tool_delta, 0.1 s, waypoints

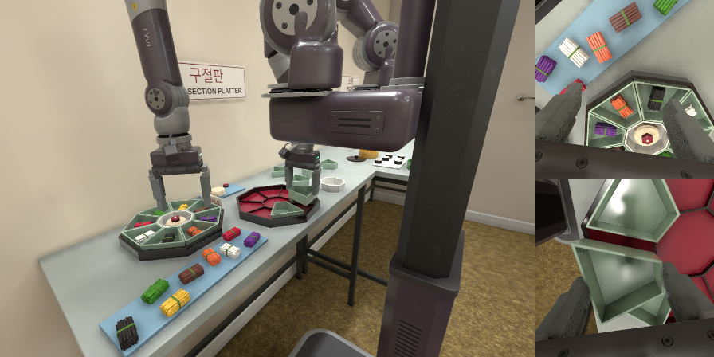R 100 288 720, -1 100 0, -85 -1 53, 80. L -197 223 497, 0 100 0, -100 0 -9, 91. Base. Camera 372, -1 33 94, 100 4 0

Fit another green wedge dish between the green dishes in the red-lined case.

R506502501500501500494 L500500500499500501500 B500499500
